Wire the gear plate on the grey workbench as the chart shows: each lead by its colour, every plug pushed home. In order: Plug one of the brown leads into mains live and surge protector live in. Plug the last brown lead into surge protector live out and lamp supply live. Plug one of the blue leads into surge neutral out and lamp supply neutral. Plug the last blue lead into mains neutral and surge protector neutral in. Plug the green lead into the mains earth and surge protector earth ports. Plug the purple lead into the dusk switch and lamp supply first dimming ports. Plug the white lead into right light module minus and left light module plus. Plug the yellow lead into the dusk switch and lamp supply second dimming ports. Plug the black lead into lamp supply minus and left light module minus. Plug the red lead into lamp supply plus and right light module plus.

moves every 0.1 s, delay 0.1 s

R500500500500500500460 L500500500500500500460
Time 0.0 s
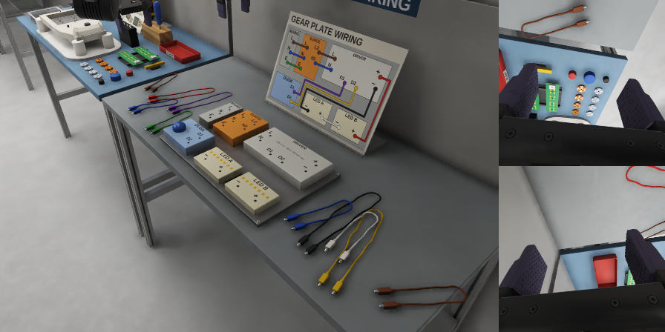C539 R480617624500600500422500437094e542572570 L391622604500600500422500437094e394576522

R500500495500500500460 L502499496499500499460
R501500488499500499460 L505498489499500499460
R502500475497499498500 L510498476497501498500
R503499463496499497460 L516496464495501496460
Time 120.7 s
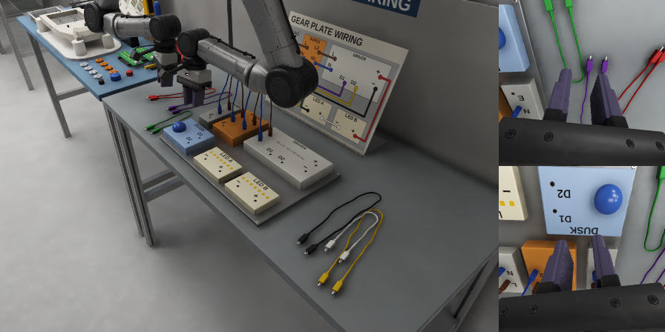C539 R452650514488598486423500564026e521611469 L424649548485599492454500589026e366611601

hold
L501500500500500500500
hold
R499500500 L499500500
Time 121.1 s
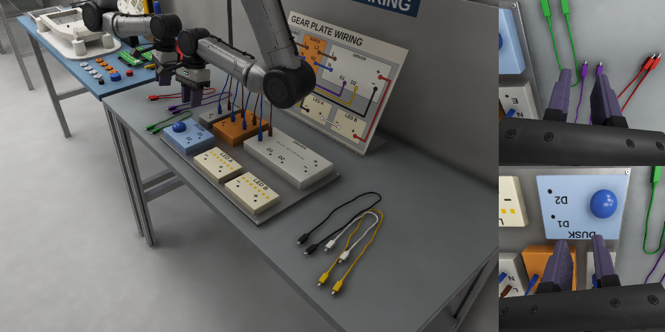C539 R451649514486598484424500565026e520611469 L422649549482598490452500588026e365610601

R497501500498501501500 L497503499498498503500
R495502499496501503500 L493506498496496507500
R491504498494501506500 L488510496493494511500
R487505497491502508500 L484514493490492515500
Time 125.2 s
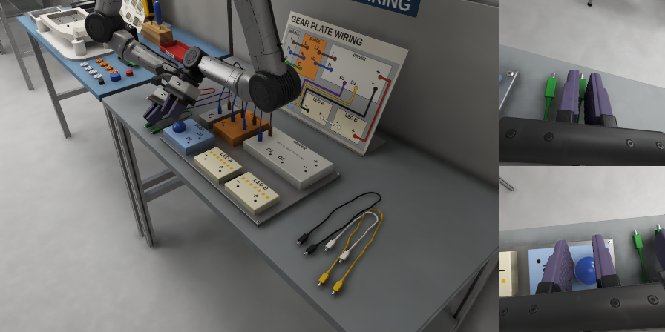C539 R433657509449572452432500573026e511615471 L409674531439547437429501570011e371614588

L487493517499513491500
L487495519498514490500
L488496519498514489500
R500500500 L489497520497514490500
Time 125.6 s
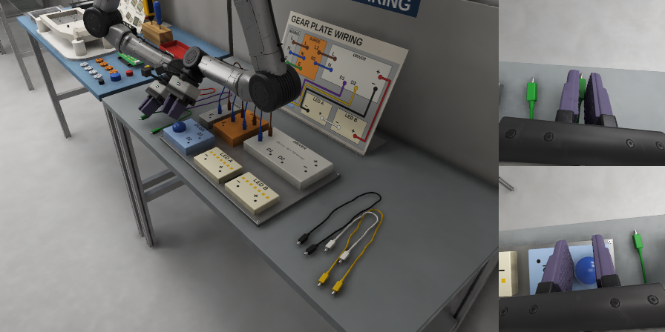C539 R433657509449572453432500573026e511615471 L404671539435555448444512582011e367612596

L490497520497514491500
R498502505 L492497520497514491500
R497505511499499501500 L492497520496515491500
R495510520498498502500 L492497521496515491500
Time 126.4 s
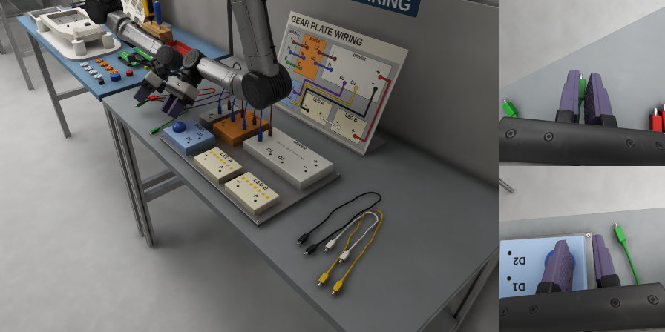C539 R429663521448568448430500571026e505619483 L396668557435570470490532594011e364607615

R491514530497498503500 L497498518495513493500
R493510522498498503500 L498498514496510495500
R496507514499499502500 L498498508498506497500
L500500503499503499500
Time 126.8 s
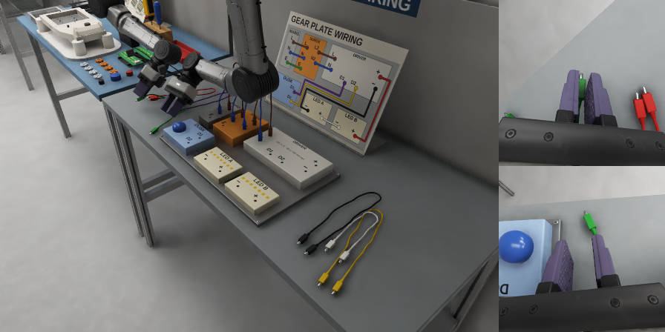C539 R425669534446562443427500569026e499622496 L395667564437574477512539591011e364604622

R500501502
R500500500
hold
hold
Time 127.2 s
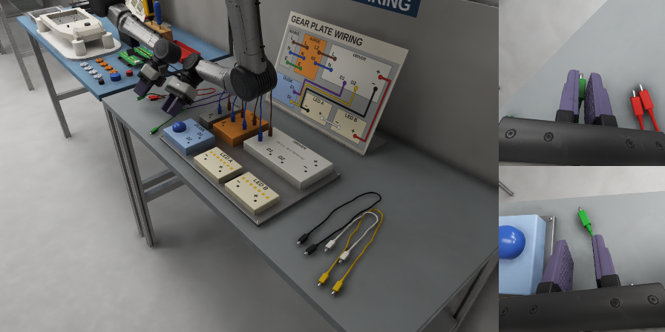C539 R425670535446562443427500569026e498622498 L395667565437575478515539591011e364603623

hold
hold
R497501498498498501500
R494502495497496502500
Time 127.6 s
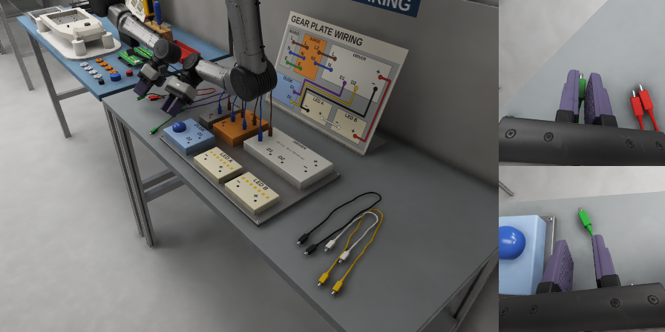C539 R425670535446562443427500569026e498622498 L395667565437575478515539591011e364603623

R488503491495494504500
R484503486494491505500
R482504485493490506500
R483506486493490505500
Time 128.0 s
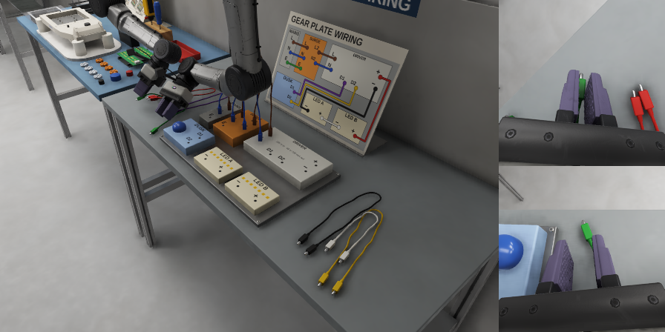C539 R421671531449555434421500561026e493622501 L395667565437575478515539591011e364603623

R487508489494492504500
R492509492497496502500
R496509495499498501500
R499509497
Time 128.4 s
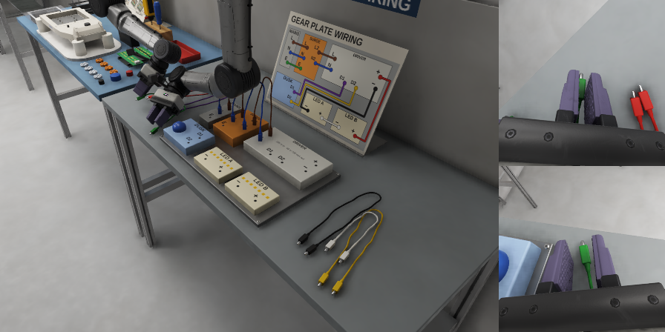C539 R415674526454546424415500552026e486622504 L395667565437575478515539591011e364603623

R499507499500500500500
R499505500
hold
hold
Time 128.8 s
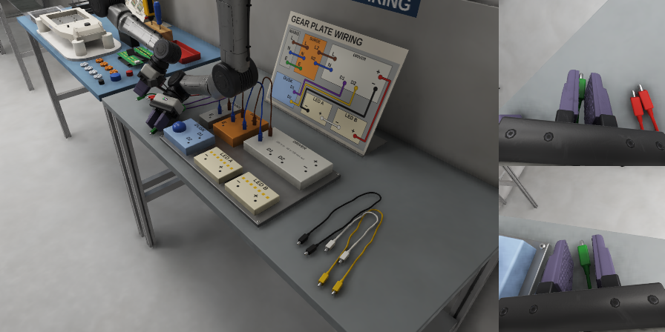C539 R414677525454545424414500551026e485622505 L395667565437575478515539591011e364603623

R500500500500500500474
hold
hold
hold
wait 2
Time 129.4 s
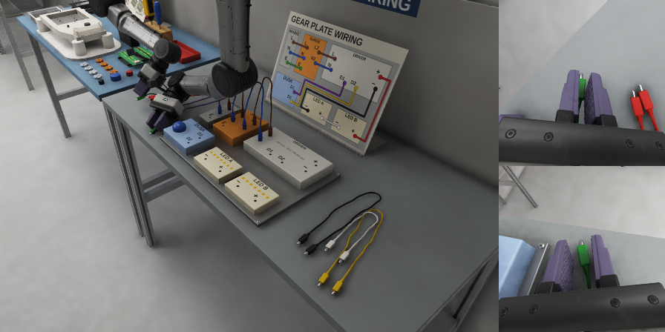C539 R414678525454545424414500551020e485622505 L395667565437575478515539591011e364603623

hold
hold
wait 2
R500495500 L501497501501499496500
R501489501502500499500 L503494502502499492500
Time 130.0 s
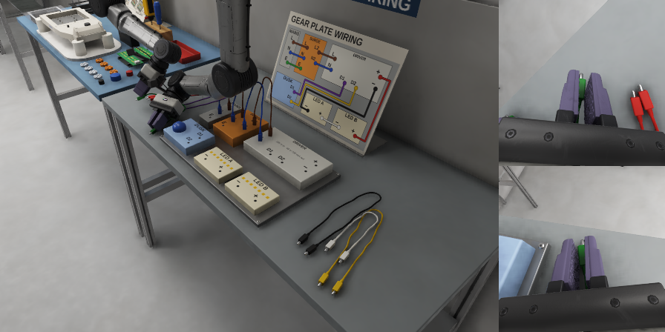C539 R414678525454545424414500551011e485622505 L395667565437575478515539591011e364603623

R503484503506499496500e513500497 L505490504504498488500
R506481505510497494500 L507487505506497483500
R509481508516496491500 L508485507507496479500
R510483509520495489500 L508484506507496477500
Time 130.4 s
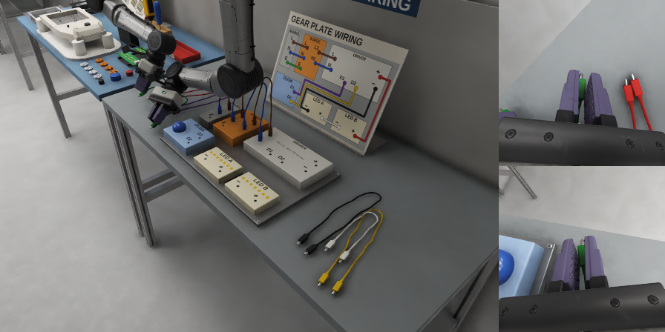C539 R416671526458555427413500550011e489622504 L397663567453586481518530593011e360599626

R514485506522494488500 L512484503507495477500
R517486503523494488500 L516486498506494476500
R522487497524494489500 L522489491505493476500
R525487492524494489500 L527492484504493476500e492502486
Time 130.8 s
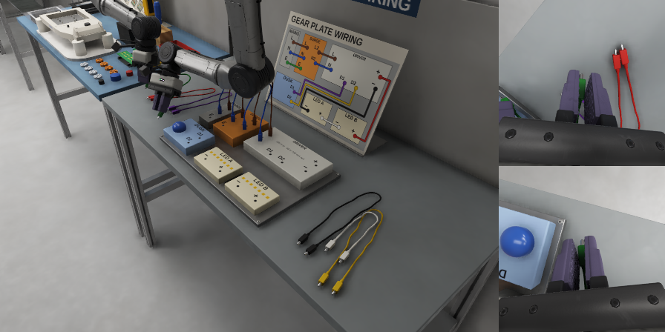C539 R422664530476582448409500542011e498622504 L402656568487598489519513597011e351591628

R528488488524494489500 L532495477503492476500e496509478
R529489487524494490500 L535496474503492477500
R529491486524494491500e531490487 L536497471502493478500
R530492486524494492500e531489487 L536498470501493480500
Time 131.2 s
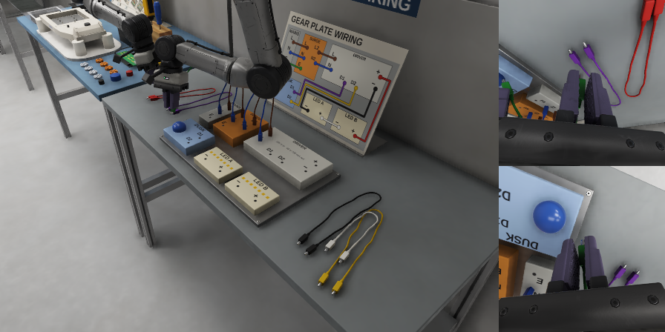C539 R433658525493598481406500534011e510619499 L416653560523597495510502599011e349594619

R530492488525494492500e529488480 L532499472500495485500
R528493489525494492500e523487466 L527500474500497491500
R525494492524495494500e519486457 L521500477500499495500
R522494494522495495500e516485456 L516500480
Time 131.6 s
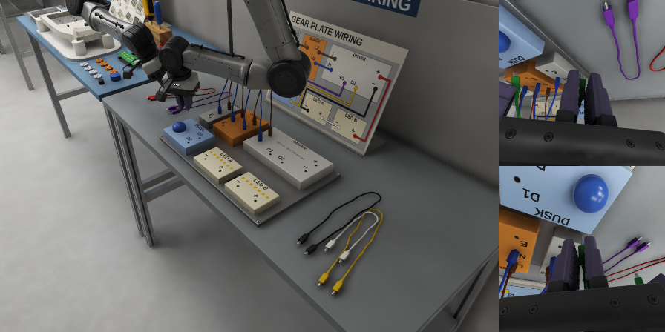C539 R446655520505598519403500525011e523614489 L430653548545589499502500600011e352601605

R517496496517496496500e511487466 L511500487500500500500
R510497498512498497500e507490478 L507500492
R505499500e503495489 L503500497
L500500499
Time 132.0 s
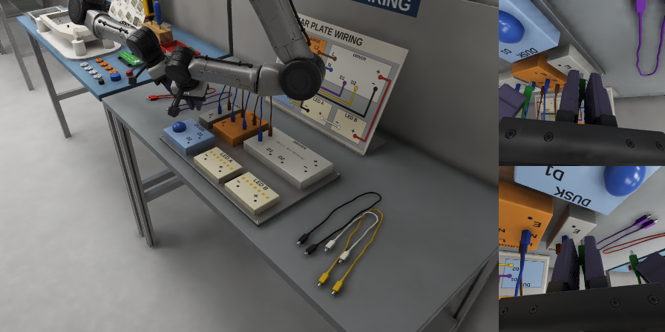C539 R454653518508589544402500520011e528608474 L436653541546589499502500600011e355605598

hold
hold
R505502496e502495489 L506501495
R511503491e505488476 L514503488
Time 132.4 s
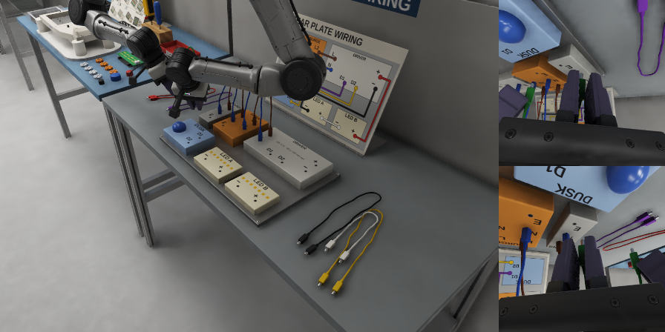C539 R454653518509589545402500519011e529608473 L436653541546589499502500600011e355605597

R521506484499499500500e510479465 L525507478
R528509482e513472460 L532510473500499500500
R530511487e514474469 L535512478
R527513496e514481485 L533513488
